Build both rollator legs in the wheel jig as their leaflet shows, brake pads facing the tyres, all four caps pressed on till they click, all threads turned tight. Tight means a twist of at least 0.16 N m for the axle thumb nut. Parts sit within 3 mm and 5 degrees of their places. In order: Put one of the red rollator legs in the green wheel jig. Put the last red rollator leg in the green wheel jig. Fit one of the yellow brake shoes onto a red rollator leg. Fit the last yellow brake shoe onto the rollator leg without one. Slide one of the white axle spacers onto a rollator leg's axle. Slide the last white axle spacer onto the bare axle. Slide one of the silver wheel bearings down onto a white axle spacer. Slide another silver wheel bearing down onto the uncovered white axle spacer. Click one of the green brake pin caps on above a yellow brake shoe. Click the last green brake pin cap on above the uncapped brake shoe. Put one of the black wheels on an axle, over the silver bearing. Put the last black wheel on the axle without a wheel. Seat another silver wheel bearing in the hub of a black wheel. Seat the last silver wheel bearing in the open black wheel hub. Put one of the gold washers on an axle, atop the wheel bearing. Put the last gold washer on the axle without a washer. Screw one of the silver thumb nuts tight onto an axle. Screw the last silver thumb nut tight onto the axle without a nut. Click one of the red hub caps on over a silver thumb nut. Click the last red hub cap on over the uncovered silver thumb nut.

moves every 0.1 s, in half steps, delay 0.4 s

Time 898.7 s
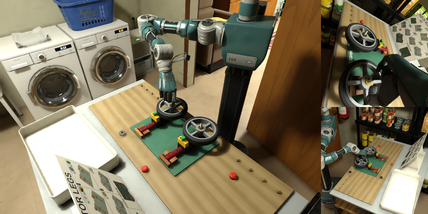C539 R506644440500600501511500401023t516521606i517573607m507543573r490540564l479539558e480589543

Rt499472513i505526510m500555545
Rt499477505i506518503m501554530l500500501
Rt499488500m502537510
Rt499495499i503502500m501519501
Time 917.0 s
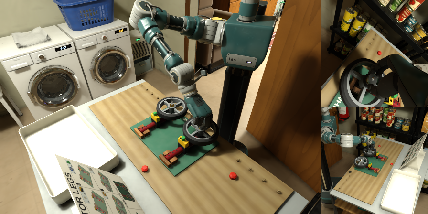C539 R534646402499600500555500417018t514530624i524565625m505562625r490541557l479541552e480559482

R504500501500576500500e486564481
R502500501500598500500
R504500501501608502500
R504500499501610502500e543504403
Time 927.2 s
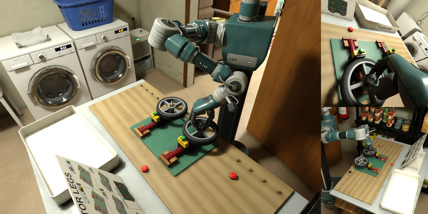C539 R534646402500600500401500515019t514529624i525563625m506563625r490543555l478542551e500567445

R502498501500436500500t499499500i500501500m500502500
R502498499500408500500t499498500i500502500m500503500e464480550
R502500501500394500500t499496500i500504500m500504500
R502500501500390500500i500503500m500503500e442488583
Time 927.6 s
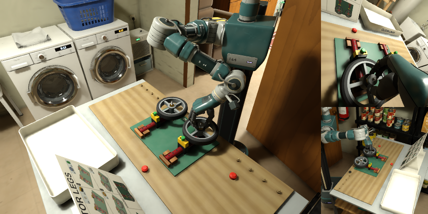C539 R534646402500600500400500504022t515527624i524565625m506564625r490543555l478542551e499566446

R502500501500388500500t500498500i500502500m500503500r500499504l501498503
R502498501500390500500t501499500l500499503e445504599
R502498501498392501500i499501500r500498507l500499503
R504500499498394499500m501501500r500499504l501498506e466500585
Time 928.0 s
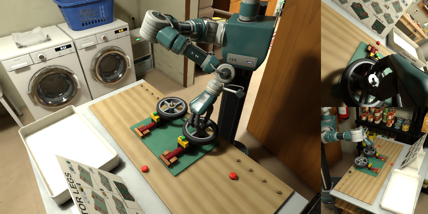C539 R534646402500600501419501441028t514525624i525568625m506567625r490543555l478542551e492563456

R502500499499410498500
R502498499499430498500r500500502l501499504e502470529
R504498499499438498500r500500502l500500502
R504498499499444498500r500500502e507478504
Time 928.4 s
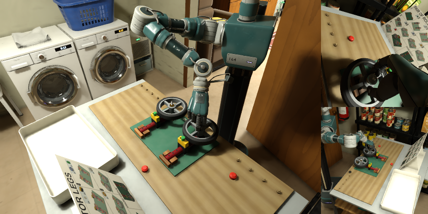C539 R534646403499600501486501401031t514523624i524569625m506570625r490541561l478541554e481563475

R501498498500450500500r500500502e488522510
R500500500498452501500r500500502e473560516
R501502502500448500500
R502500501500440500500
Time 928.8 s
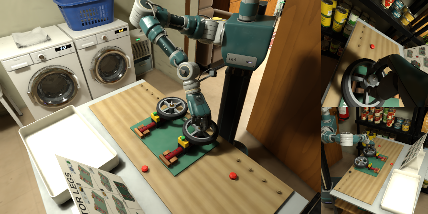C539 R534646403500600501539501408032t514523624i524570625m507570625r490540564l479539559e481558482

R506498500500430500500
R506500500500422500500
R504500501500408500500t501500500e509548450
R504500501500396500500
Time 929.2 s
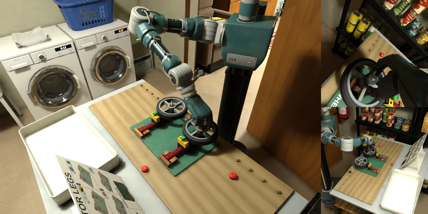C539 R534646402499600501569501428032t514523624i524570625m507570625r490540566l478539559e477566483

R504498499500390500500e532526416
R504500501500390500500
R504500501500390500500e550506411
R502502501501392502500
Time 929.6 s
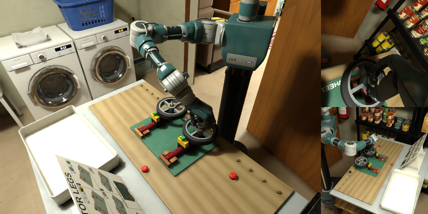C539 R534646402500600500598500481032t515523624i524570625m507570625r490540566l478539559e477578477

R502498501501400504500
R502498501501412504500e544498444
R502500501501430504500
R500500500501448504500
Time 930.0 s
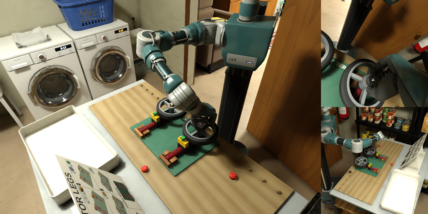C539 R534646402501600500587499549032t515523624i524570625m507570625r490540566l478539559e484582460

R500502500501472502500
hold
hold
R502498501499500502500
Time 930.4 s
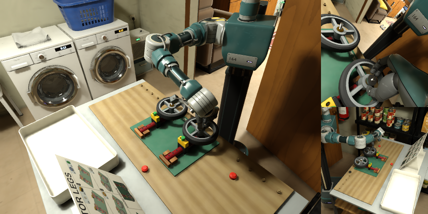C539 R535645402501600501540499592032t515523624i524570625m507570625r490540566l478539559e493582448

Re502494499
hold
hold
R502500499499502498500t500502500i500498500m500497500
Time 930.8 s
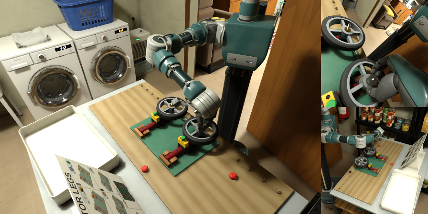C539 R534646402500600501528499596032t515523624i524570625m507570625r490540566l478539559e495582446

Rt500504500i500496500m500495500
R502500499500504500500
R504500501500506500500t500504500i500496500m500495500
R504500501500508500500t500503500i500496500m500495500
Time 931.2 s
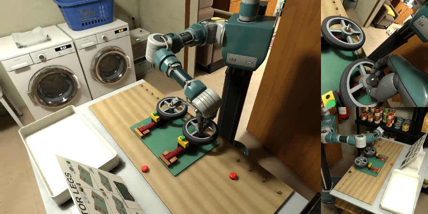C539 R534646402500600501528499596032t515523624i524570625m507570625r490540566l478539559e495581446

R502500501500514500500t500503500i500498500m500495500
R502500499500530500500t499500500i500499500m499500500
R502500499500548500500t501507498i499497499m499497498r500500499l500500499e480498524
R501500502500576500500t502514496i499493498m499494497r500500497l501500497
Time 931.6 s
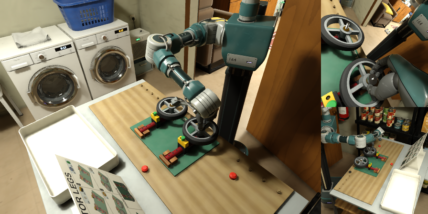C539 R535646402501600500532499595023t515527624i524566625m507564625r490540566l478539559e495582447

R501498502500598500500t503518494i499491497m500491496e453500561
R501498502500608500500t503517495m500492497r500500497
R502498501500610500500i499491497m500492497r500500497l501501498e449494585
R502498501499612498500l501500498
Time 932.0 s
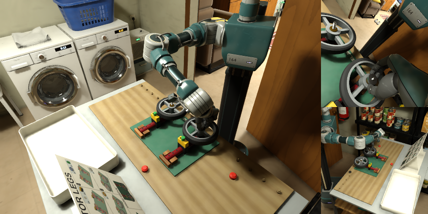C539 R535646402501600501550499586022t514528624i524565625m506564625r490540566l478539559e492582449

R502498501499606498500r500500497l500500498e463484583
R503498503499578498500r500500497l500500498
R505498503500550500500
R504498501500536500500t504517495r500501497l500501498
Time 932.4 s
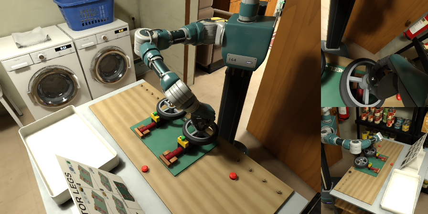C539 R534646402500600501596500529019t514530624i524564625m506562625r490540562l479539556e482582464

R505498503500534500500
R503498503498532501500e496480522
R505498503500532500500r500501499l500501499
R504498501500536500500e502470514
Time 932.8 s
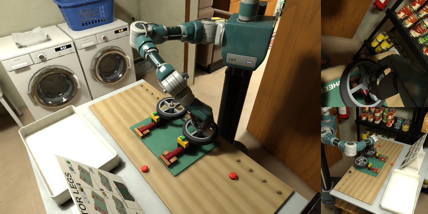C539 R534646402501600501595500467019t514529624i524564625m506562625r490540559l479540553e477578477

R502498501500544500500e506452515
R503498503501548502500t504517495i498491498r499501499l500501499
R504498501501550502500
R504498501500552500500
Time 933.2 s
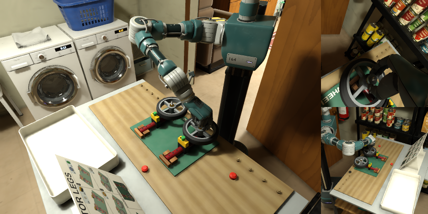C539 R534646402501600501584500445019t515529624i524564625m506562625r490541557l478541552e476575481

R505498503500550500500e517456495
R505500503501548502500e499502502
R505500503500548500500e482538509
R505498503500548500500e479556506
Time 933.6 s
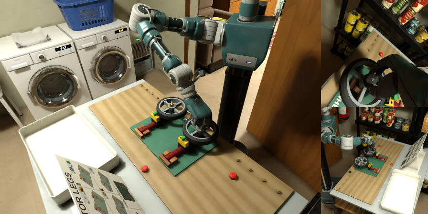C539 R534646402501600501559500419019t515529624i524564625m506562625r490542556l478542551e478563482

R505500503501566502500e479572493
R504500501501590502500e494564464
R504498501501604502500
R506498500501610502500
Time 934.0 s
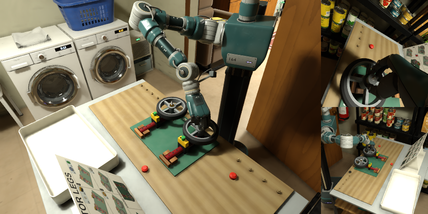C539 R534646402501600501527500404019t515529624i524564625m506562625r490542556l478542551e479561483

R506500498501612502500e548504397
R504500499501612502500e558490398
R502500499502610501500e563494407
R502500499502610501500e559500421
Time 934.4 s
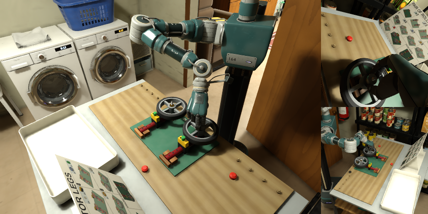C539 R534646402501600501463501407019t515529624i524564625m506562625r490542556l478542551e478572476

R502498501502602501500e561484435
R502498499503588503500e555470451
R502498499502558501500
hold
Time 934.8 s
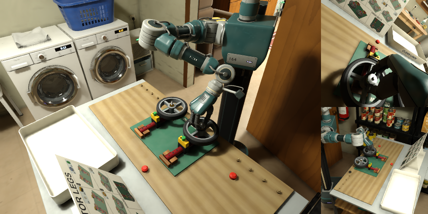C539 R534646402502600500407502462019t516529624i524564625m506561624r490542556l478542551e489571456

R500498500502506499500
hold
hold
R502498499501496502500t502516495m500495498r500501500
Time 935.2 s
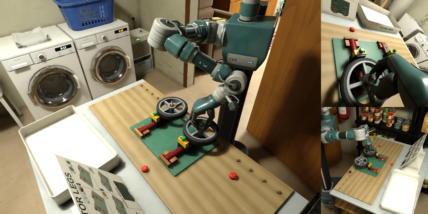C539 R535646402501600500401501514019t515529624i524564625m506561624r490542556l478542551e499567445

R502498499501490502500t501507498i499496499m500498499e501492502
R502498499500478500500t500499500i500501500m500501500r500499500
R502498499500464500500t500499500r500499500
R500498500500434500500t500499500i500502500m500502500
